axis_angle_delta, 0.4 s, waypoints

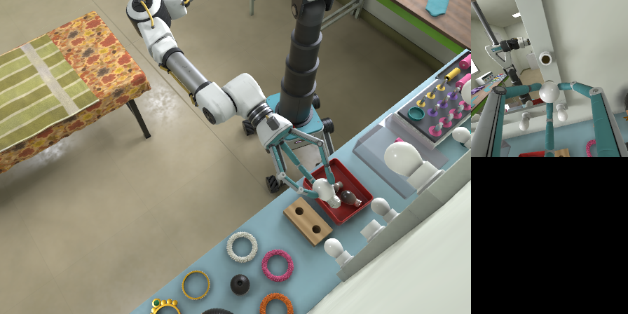R 712 -325 419, 92 33 -22, 9 -70 -70, 38, tips 0 -25 199, 22 13 199, -21 13 199. Base. Camera 973 -588 1194, -46 12 -88, 32 95 -4

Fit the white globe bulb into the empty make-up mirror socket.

position: 3.8 0.5 3.7; rotation: -0.08 -1.00 0.03 13.0; gripper: 2.3; thumb: 0.0 1.5 -0.4; index: -2.0 -1.2 -0.7; middle: 2.0 -1.2 -0.7
base: 0.0 0.0 0.0
